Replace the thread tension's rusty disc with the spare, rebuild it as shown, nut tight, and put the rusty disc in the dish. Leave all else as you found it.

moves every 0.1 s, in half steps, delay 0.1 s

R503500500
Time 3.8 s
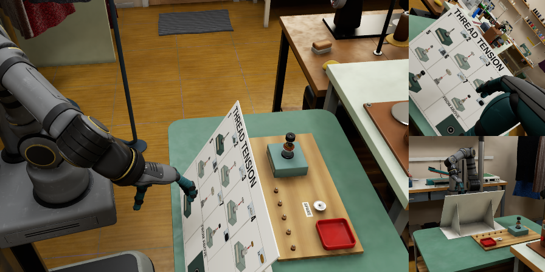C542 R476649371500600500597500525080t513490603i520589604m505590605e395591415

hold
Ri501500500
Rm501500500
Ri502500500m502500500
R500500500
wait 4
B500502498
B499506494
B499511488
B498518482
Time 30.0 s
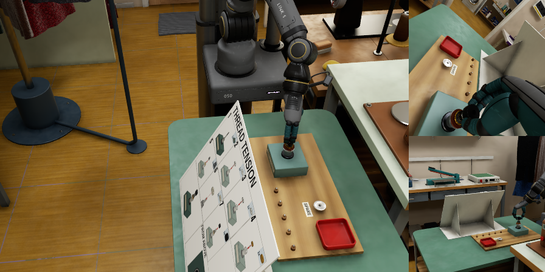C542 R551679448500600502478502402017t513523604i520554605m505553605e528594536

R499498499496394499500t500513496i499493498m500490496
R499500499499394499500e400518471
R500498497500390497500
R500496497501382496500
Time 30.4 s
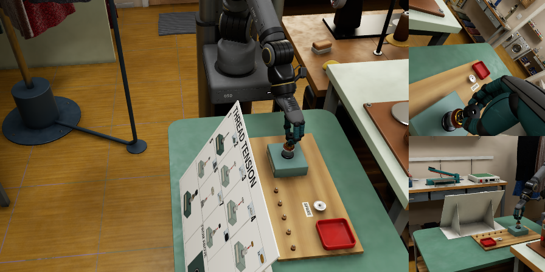C542 R551679448497600501538502407017t513524604i520554605m505553605e518593536

R500494497501370493500
R499494499500376492500
R497494497500410492500
hold
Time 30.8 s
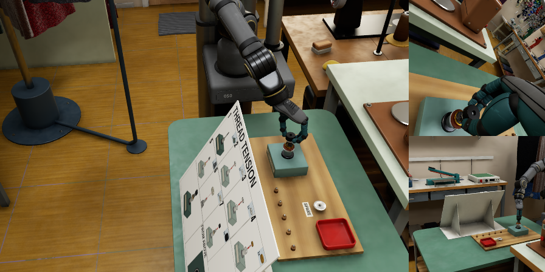C542 R551679448497600500583502444017t513522604i520553605m506553605e497604526

hold
hold
hold
hold
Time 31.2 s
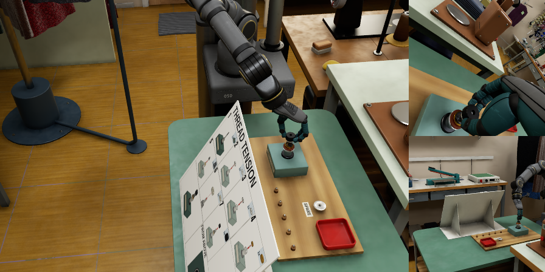C542 R551679448500600500593500463017t514522604i520553605m506552605e492610522

R497498500500502500500t500509498i499497499m499495498
R497498500500506500500t500502500i500499500m500499500
R497498500500514500500t500499500i500501500m500501500
R497498500500528500500t500498500i500501500m500501500
R499498501500564500500t500498500i500502500m500502500
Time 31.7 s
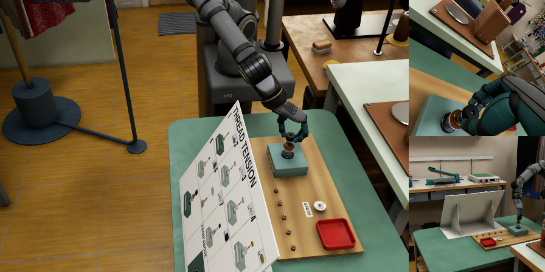C542 R551678448500600500592500460020t514521604i520554605m505554606e492609522

R500500500501600501500t500497500i500502500m500502500
R499502501501616501500t500497500i500504500m500504500
R497500500499616501500t500498500
R497496500497610500500i500502500
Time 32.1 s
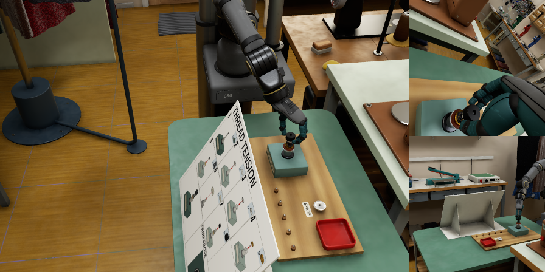C542 R551679448499600502567502426025t513519604i520557605m505557606e503599530

R499492499496606499500i500501500m500503500
R500488497496602499500i500501500
R500488497496602499500t499500500
R497492497496616502500i500501500
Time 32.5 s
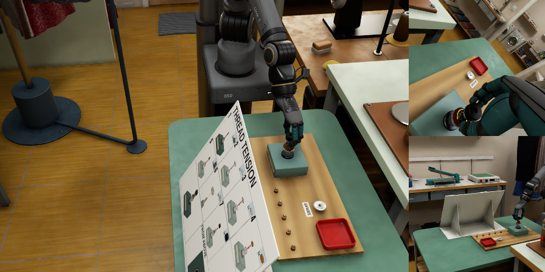C542 R551679448500600502516502401029t513518604i520559605m505560606e521593537

R498494496497632503500
R497496494496646504500
R497496494497652506500
R499498499497654506500
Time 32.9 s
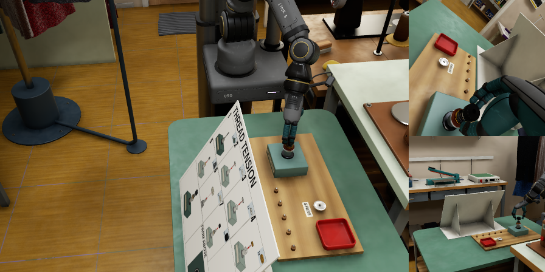C542 R551678448502600502452503412030t513518604i520560605m505561606e529595534

R499500501500656506500
R500502503502656504500
R500502503503656503500
R500502503503654503500e533608404
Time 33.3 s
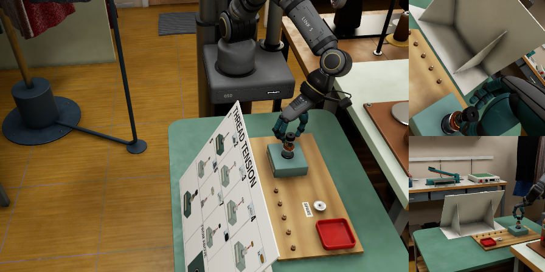C542 R551678447501600499403501477030t513518604i520560605m505561606e538604521

R502502504503648503500
R500502503503610503500
R500500503504566501500
hold
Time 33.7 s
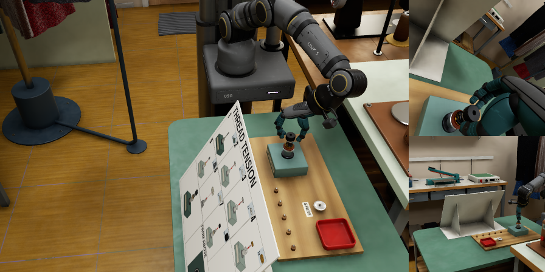C542 R551678448500600499415501553030t513518604i520560605m505561606e543620507

hold
R499500501500502500500
hold
hold
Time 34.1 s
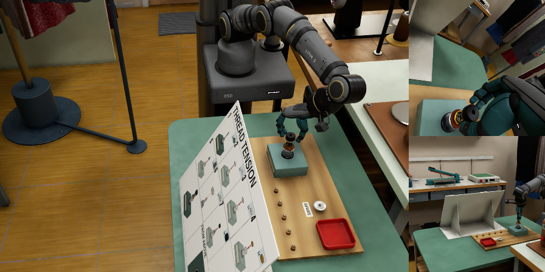C542 R551678448500600500422500563030t513518604i520560605m505561606e543623505

hold
R499500499500498500500t500502500i500498500m500497499
R497500500500496500500t500504500i500495500m500494499
R497500500500492500500t500504500i500495500
R497500500500488500500t500504500i500495500m500495500
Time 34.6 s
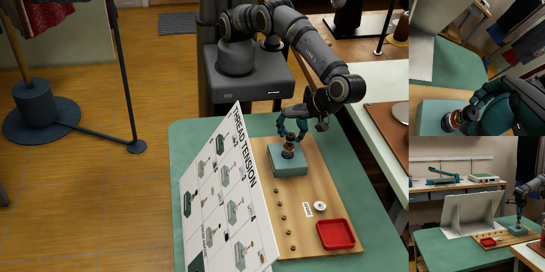C542 R551678448500600500422500562026t513519604i520559605m505558605e543623505

R497500500500480500500t500504500i500495500m500496500
R499500501500468500500t500498500i500495500m500498500
R499500499499434499500t500502500i500498500
R499500499499398499500t501509498i499497499m500497499
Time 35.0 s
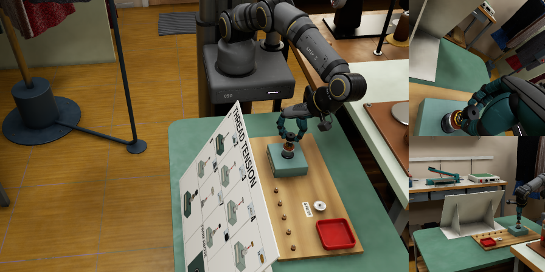C542 R551678448500600500416500555020t513521605i520554606m505554605e543621507

R499498499499368499500t501515496i498494497m500494497
R499498499500354500500t501514496i499493497m500493497e461404584
R499496499499350501500t501515496i499493497
R499496499499348501500
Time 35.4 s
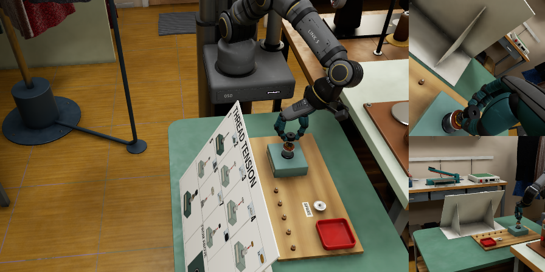C542 R551679448501600500400501497018t513523604i520553605m505553605e540608517

R500496500499348501500
R500496500500348500500i499495499
R499498501500352500500
R499498501500358500500
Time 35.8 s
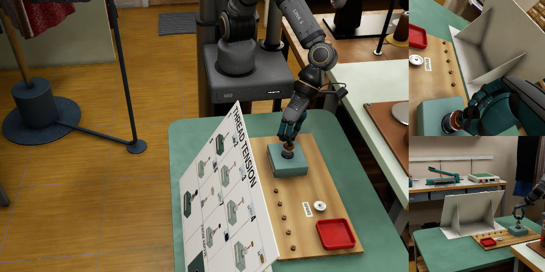C542 R551679448500600500434500425017t513522604i520552605m506553605e532597530

R499498501499370499500
R499498499499384499500t500514496i499493498e444494516
R497498497496396499500
R497500497497396497500t500512496i498491497m499491497
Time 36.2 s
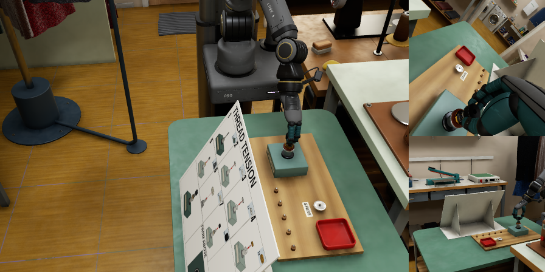C542 R551679448499600502502502400017t513524604i520554605m506555605e524593538

R498498496497392497500
R500496497498382496500
R500494497500370494500
R497492497501372493500
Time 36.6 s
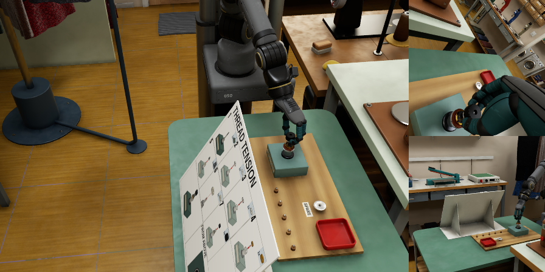C542 R551679448497600500556502417017t513524604i520553605m505554605e509596533

R497494497501408493500t501514496i499493498m500493497
R496494496500448494500
R497496497
hold
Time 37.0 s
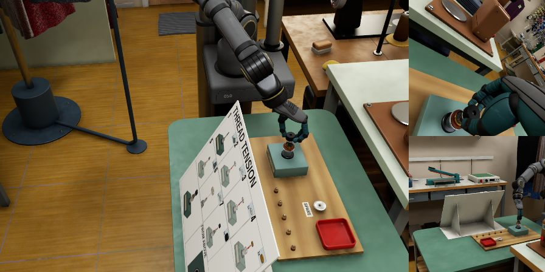C542 R551679448499600500591501460017t513523604i520553605m504553605e494608523

hold
hold
R499496499501502499500t499509498i500496499m500496499
R499498499501506499500t500502500i500499500m500499500
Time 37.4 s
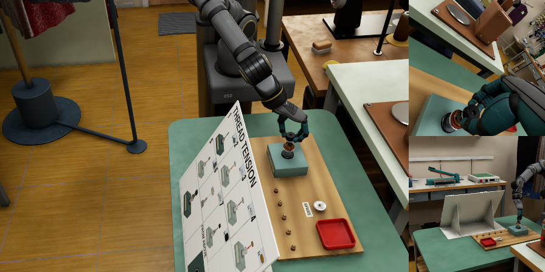C542 R551679448500600500593500462017t514523604i520553605m504553605e493609522

R497498500501514499500t500499500i500501500m500501500
R497498500501528499500t500499500i499501500m500501500
R497498500501564499500t500498500i499502500m500502500
R499500499503600500500t500498500i500502500m500502500
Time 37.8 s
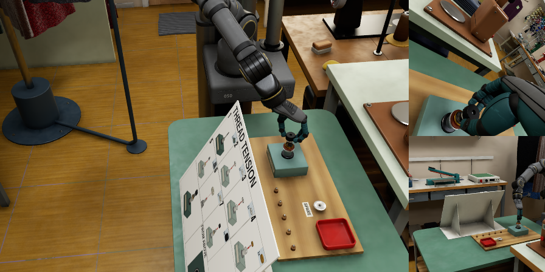C542 R551678448500600500589500454021t514521604i520555606m504555605e493608523

R499502501501616501500t500496500i500504500m500504500
R497500500500616500500t500498499i500503499m500503499
R497496500499610501500t500499500i500503500m500503500
R499492499497606500500i500502500
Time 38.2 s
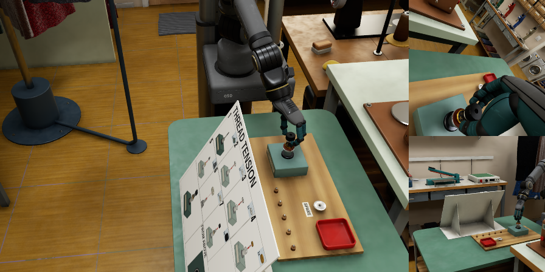C542 R551680448500600502549502413027t514518604i520559605m505558605e509596532

R500488497497602500500t499500500
R500488497497602500500t499500500m501501500
R498492496496616502500
R497494494497632503500
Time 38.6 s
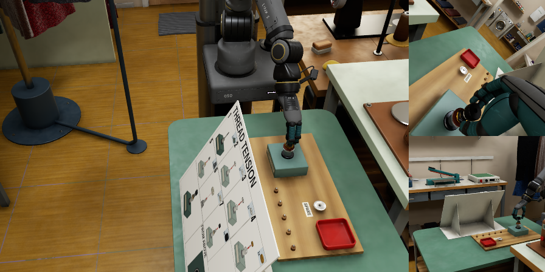C542 R551679449501600503503503400029t513518604i520560605m505560605e524593538

R497496494497646506500
R497496494497652506500
R499498499499654507500
R499500501500656506500
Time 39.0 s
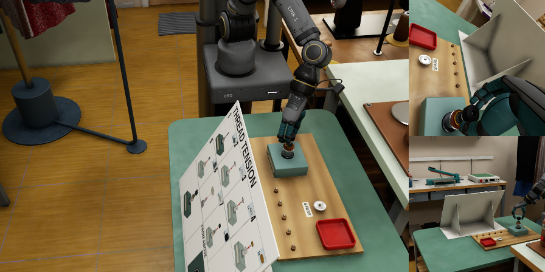C542 R551678448503600501428503431029t513518604i520560605m505560605e531596531

R500500503503654506500e553584401
R502502504504654504500
R502502504504654504500
R502502504503648503500
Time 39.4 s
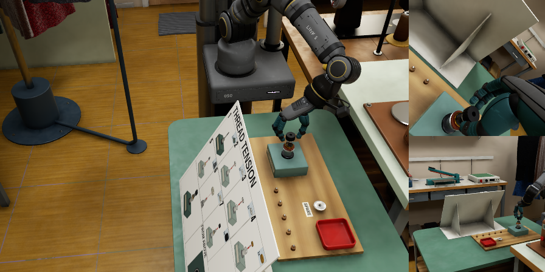C542 R551678447502600500400502508029t513518604i520560605m506560605e540608517

R500502503503612503500
R500500503
R499500501503528500500
hold
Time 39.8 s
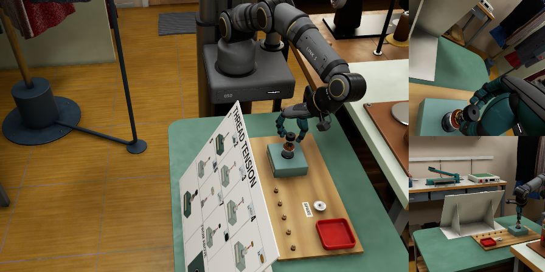C542 R551678448500600500421500561029t513518604i520560605m505560605e543622506

hold
hold
Rt500502500i500498500m500498500
R499500501500496500500t500505500i500495500m500495500
R499500501500492500500
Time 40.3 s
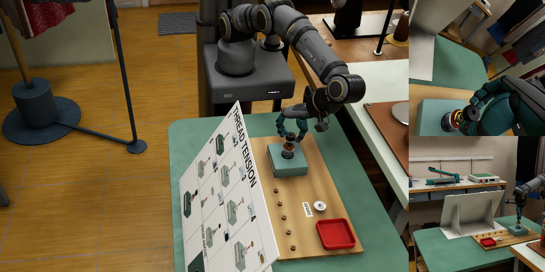C542 R551678448501600500422500563029t513518604i520560605m505560605e543623505

R499500501500488500500t500504500i500495500m500495500
R497500500500480500500t500499500i500495500m500495500
R497500500500468500500t500499500i500499500m500499500
R499500499500432500500t500507499i500497499m500499499
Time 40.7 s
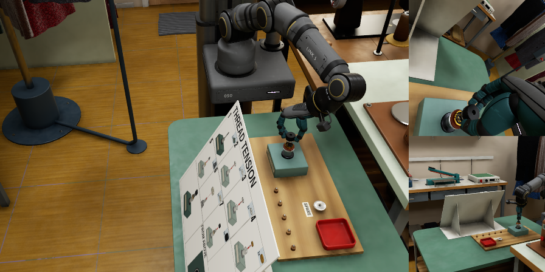C542 R551678448500600500417500557021t513521604i520555606m506554605e543621506

R499500499500396500500t501514497i499495498m500496498
R499498499500368500500t501517495i499493498m500494497e474408574
R497496500499356499500m499493497
R497496500499350499500t501516495i499493498m499492497
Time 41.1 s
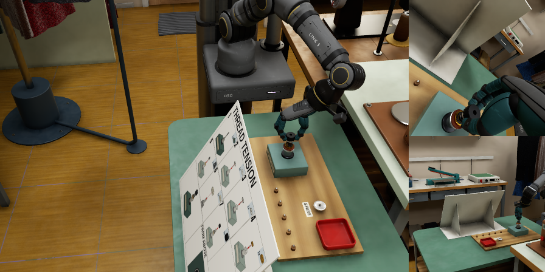C542 R551679448501600501400501506018t513523604i520553605m506554605e542612513

R497496500497348500500
R497496500497348500500
R500496500499348501500m500494498
R500498500500352500500
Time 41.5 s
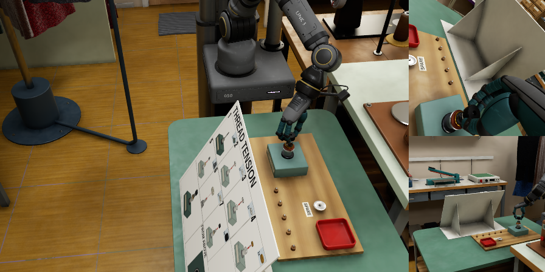C542 R551679448501600501427501432017t513523604i520553605m504553604e534599527

R499498501500354500500
R497498500499368499500
R499496499497384497500
R497498497497398497500e436502494
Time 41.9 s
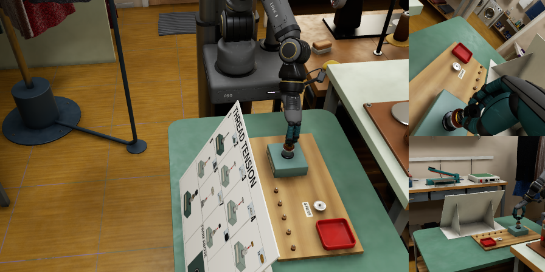C542 R551679448500600502495502400017t514525604i520554605m504554605e526593537

R497498497497398497500t499514496i499491497m501492497
R498498496498392496500
R498496496498382496500
R500494497498370493500
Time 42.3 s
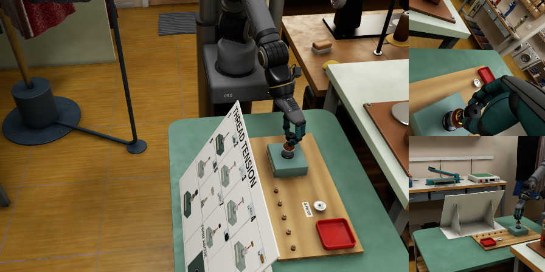C542 R551679448497600502550503413017t513524604i520553605m505554605e515594535

R498492496498374493500
R497494497498408493500
R497494497500448494500
hold
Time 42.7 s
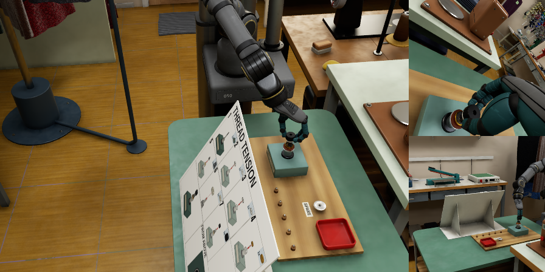C542 R551679448499600500590501457017t512523604i520553605m506554605e496605524

Rt502516495i499494499
hold
hold
R499498499500502497500t500510497i499495498m499495498
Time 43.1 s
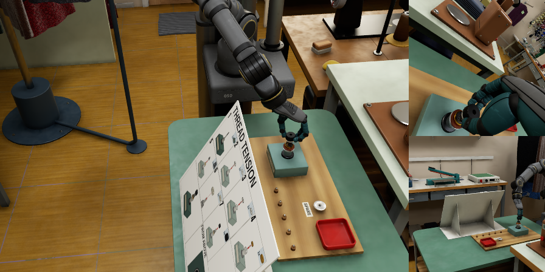C542 R551678448500600500593500462017t513524604i520553605m506554605e494608523

R499498499500504497500t500502500i500499500m500499500
R499498499500512497500t500499500i500501500m500501500
R499498499500528500500t500499500i500501500m500501500
R499498499501564501500t500498500i500502500m500502500
